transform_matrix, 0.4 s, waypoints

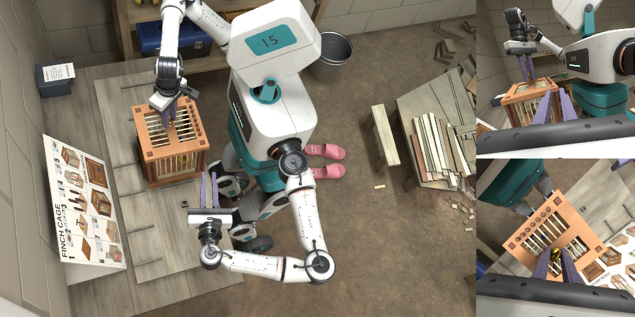R 369 -51 1140, 1 0 -100, 78 62 1, 25. L 303 180 1134, -27 -96 -7, -96 27 -1, 21. Base. Camera 542 706 2328, -26 -41 -87, -94 32 12
right matrix: -0.623 0.782 0.005 0.369 0.782 0.623 0.002 -0.051 -0.002 0.005 -1.000 1.140; gripper: 0.025
left matrix: -0.026 -0.962 -0.271 0.303 -0.065 0.272 -0.960 0.180 0.998 -0.008 -0.069 1.134; gripper: 0.021
base: 0.000 0.000 0.000

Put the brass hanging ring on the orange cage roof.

right matrix: -0.948 0.317 0.004 0.369 0.317 0.948 0.005 -0.050 -0.003 0.006 -1.000 1.137; gripper: 0.001
left matrix: -0.026 -0.962 -0.270 0.303 -0.065 0.271 -0.960 0.179 0.998 -0.008 -0.070 1.134
